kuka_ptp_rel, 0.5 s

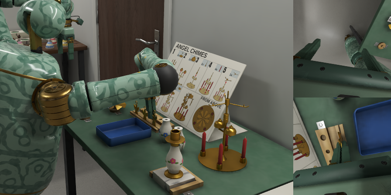R joints 118 22 -98 96 -124 120 124, 534 -106 50, -1 -21 -98, -100 3 0, 2. L joints 27 134 4 121 164 -96 54, 390 366 202, 0 0 -100, 0 -100 0, 110. Torso joints 164. Base. Camera -239 -1266 636, 51 79 -35, 84 -54 1

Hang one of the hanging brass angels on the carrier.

R: PTP_REL {A1 9.89, A2 2.72, A3 -1.60, A4 -1.55, A5 4.07, A6 1.84, A7 -21.10}
R: GRIP(0.0)
L: PTP_REL {A1 -0.08, A2 0.00, A3 0.03, A4 -0.04, A5 -0.01, A6 0.02, A7 -0.01}
